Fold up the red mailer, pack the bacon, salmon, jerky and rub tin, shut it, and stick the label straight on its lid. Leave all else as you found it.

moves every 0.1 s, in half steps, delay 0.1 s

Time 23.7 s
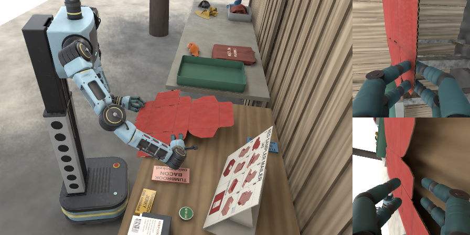C538 R518729492510544589524586455032t519476631i519524631m481524631r481476631e448665456 L464755599599508488492600501000t519507630i519493630m481494630r481506631e383684637

hold
L500502500
hold
hold
hold
hold
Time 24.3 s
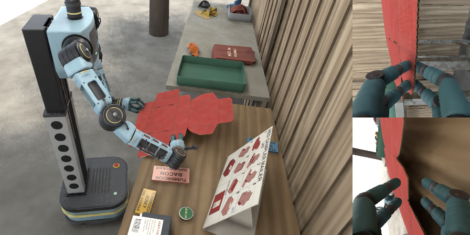C538 R518729492510543589524586455032t519476631i519524631m481524631r481476631e448665456 L464756599599506488494600501000t519507630i519493630m481494630r481507631e386686633

R500500500
hold
Lt500477486m500533477
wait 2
R503502517499498502500
R508506535501498503500t500505500i500495500m500495500r500504500
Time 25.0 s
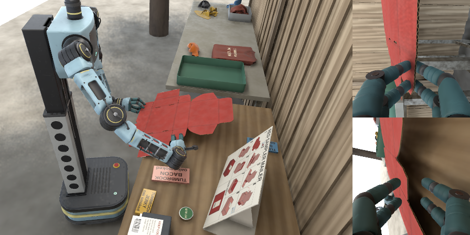C538 R518729491510543589524586455032t519476631i519524631m481524631r481476631e448665457 L464756599599506488494600501000t519507630i519493630m481494630r481507631e386686633

R510506556
R510504567t500505500i500495500m500495500r500504500
R510500574t500503500i500496500m500496500r500504500 Li500534475r500463469
R507500575t500503499i500495498m500495498r500505499
R507498571t500512496i500482493m500482493r500517494e500506510
